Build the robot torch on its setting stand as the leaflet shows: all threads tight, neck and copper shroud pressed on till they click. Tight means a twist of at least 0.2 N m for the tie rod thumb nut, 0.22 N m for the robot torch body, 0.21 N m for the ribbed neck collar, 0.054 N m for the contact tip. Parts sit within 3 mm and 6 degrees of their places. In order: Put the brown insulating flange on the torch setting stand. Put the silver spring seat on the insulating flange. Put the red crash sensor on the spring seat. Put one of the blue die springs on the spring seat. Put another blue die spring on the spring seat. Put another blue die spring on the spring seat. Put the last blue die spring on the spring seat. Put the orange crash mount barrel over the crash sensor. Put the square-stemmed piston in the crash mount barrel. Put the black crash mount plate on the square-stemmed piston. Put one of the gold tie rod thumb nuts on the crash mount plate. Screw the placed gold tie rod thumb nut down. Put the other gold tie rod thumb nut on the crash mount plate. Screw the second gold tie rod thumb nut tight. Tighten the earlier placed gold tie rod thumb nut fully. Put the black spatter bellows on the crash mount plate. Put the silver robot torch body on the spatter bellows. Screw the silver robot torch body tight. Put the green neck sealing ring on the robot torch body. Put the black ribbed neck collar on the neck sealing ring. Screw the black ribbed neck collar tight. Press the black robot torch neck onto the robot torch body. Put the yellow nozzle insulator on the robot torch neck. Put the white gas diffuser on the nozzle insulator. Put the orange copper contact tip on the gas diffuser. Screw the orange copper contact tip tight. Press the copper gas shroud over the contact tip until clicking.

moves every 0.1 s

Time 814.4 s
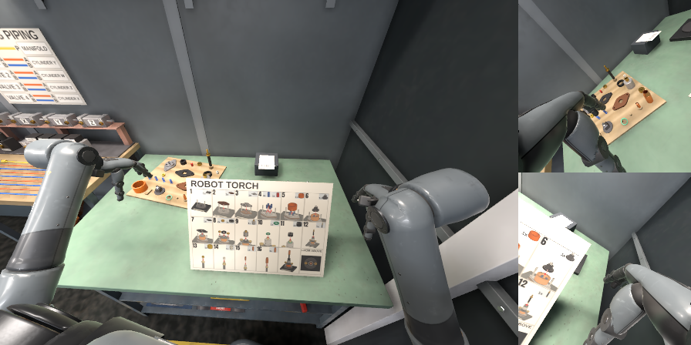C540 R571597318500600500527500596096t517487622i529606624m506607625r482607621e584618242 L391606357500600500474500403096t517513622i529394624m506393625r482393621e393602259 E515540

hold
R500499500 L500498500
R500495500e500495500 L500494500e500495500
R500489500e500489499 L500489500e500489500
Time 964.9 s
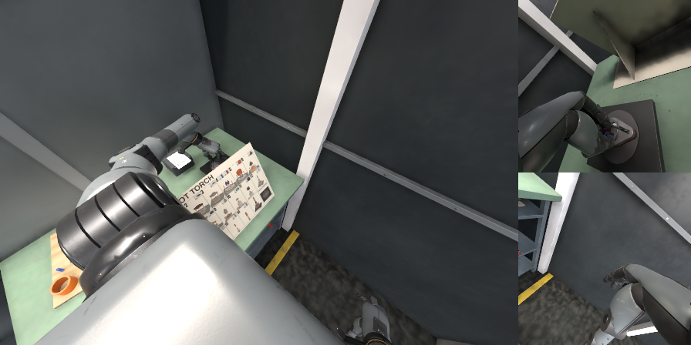C551 R577678244500600500564500577096t517487622i529606623m506607625r482607621e521603151 L443667404501599513400500504010t517467624i524442625m506439624r487459560e422584322 E540552

Lm500499502
L501501500
hold
hold
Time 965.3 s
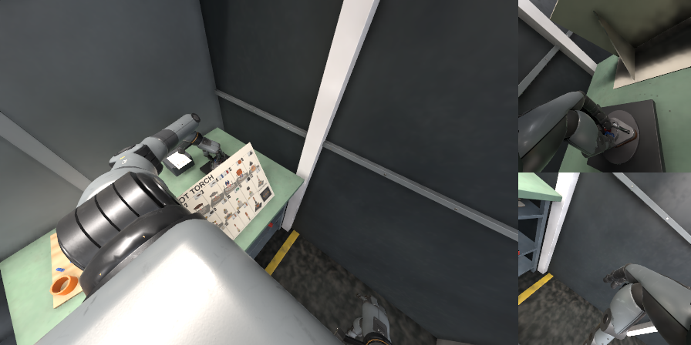C551 R577678244500600500564500577096t517487622i529606623m506607625r482607621e521603151 L443667404501599513400501504010t517467624i524442625m506440624r487459560e422584322 E540552

hold
L500499499
L500497499
L500494500
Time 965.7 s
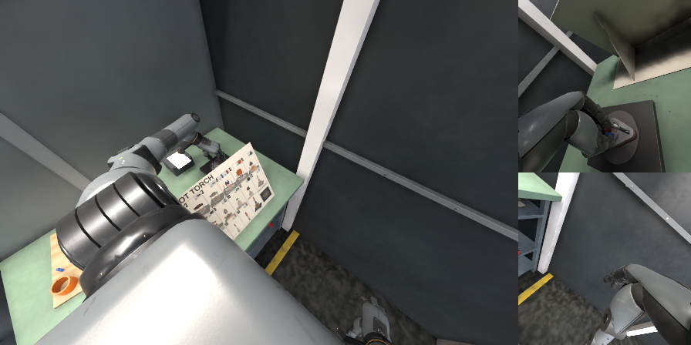C551 R577678244500600500564500577096t517487622i529606623m506607625r482607621e521603151 L443666404501599513400500504010t517467624i524442625m506439625r487459560e421584322 E540552

L501491500
L501490500i500496500r500501503
L500491500i500497500m500500499r500501504
Lm500501499r500501505e497494501
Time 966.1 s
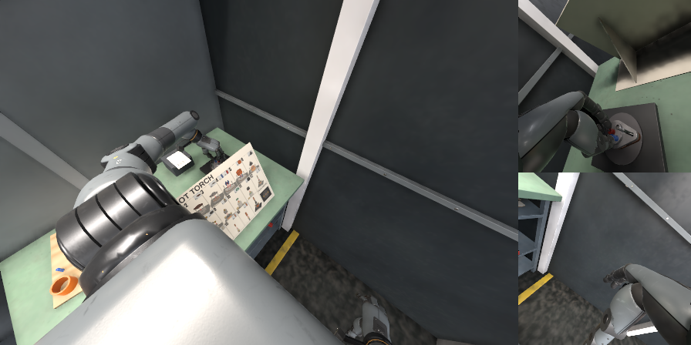C551 R577678244500600500564500577096t517487622i529606623m506607625r482607621e521603151 L443663404501599513400500504012t517467624i525439625m506438625r487460563e419582321 E540552

L500498500
Lr500500502
Lt500501500
hold
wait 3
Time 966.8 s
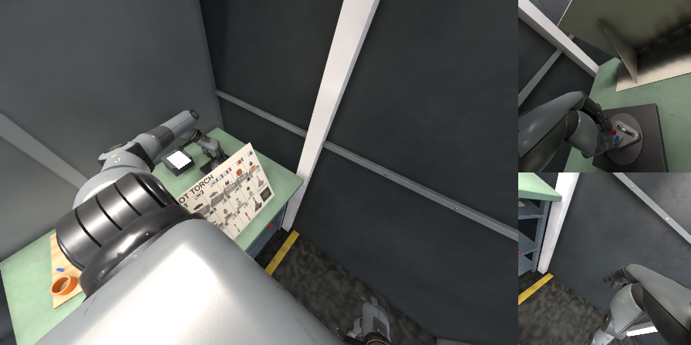C551 R577678244500600500564500577096t517487622i529606623m506607625r482607621e521603151 L443662404501599513400500504013t517468624i525439625m506439625r487460566e418581321 E540552

L500500501
hold
hold
hold
Lt500504500i500496500m500496500
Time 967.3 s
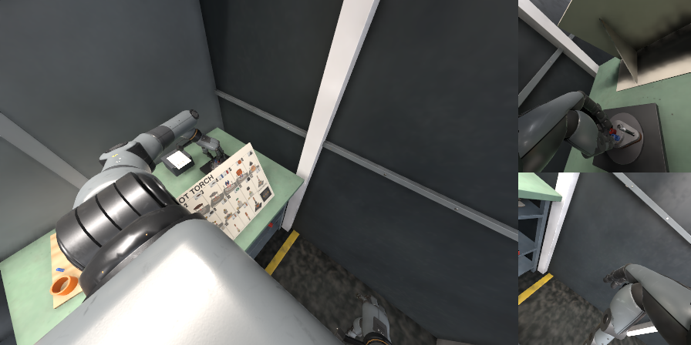C551 R577678244500600500564500577096t517487622i529606623m506607625r482607621e521603151 L443662404501599513400500504013t517468624i525439625m506439625r487460566e419581321 E540552

hold
hold
hold
Lm500499500
hold
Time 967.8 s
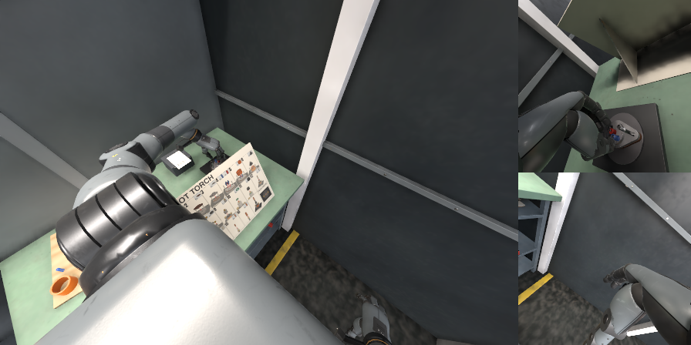C551 R577678244500600500564500577096t517487622i529606623m506607625r482607621e521603151 L443662404501599513400500504021t517472624i525435625m506435625r487460566e419581321 E540552

L497492498
L492478494501500499500
L483470486501501499500
L473471476501501498500
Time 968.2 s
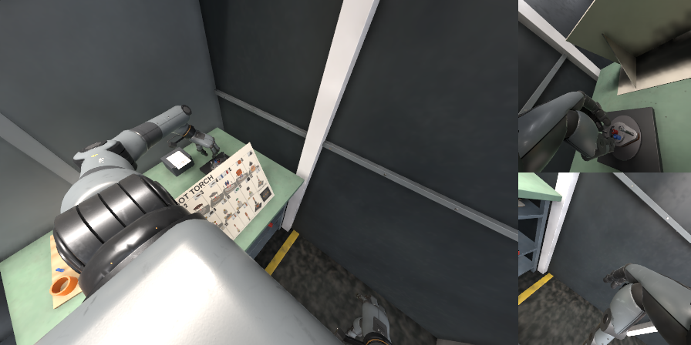C551 R577678244500600500564500577096t517487622i529606623m506607625r482607621e521603151 L438653400502599514400501505021t517472624i525435625m506434625r487460566e411576317 E540552

L466477470501502497500
L462484468501502497500
L460491467501502497500e477484472
L460497466500502497500e481487471
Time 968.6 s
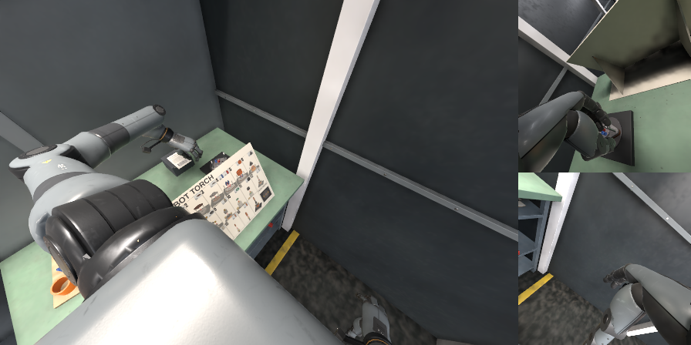C551 R577678244500600500564500577096t517487622i529606623m506607625r482607621e521603151 L421647386506598516400505508021t517472624i525435625m506434625r487460566e398567304 E540552

L459502465500501497500e485495473
L459507465501501497500e488501474
L462512467501502497500e493505478
L466519471e497510485
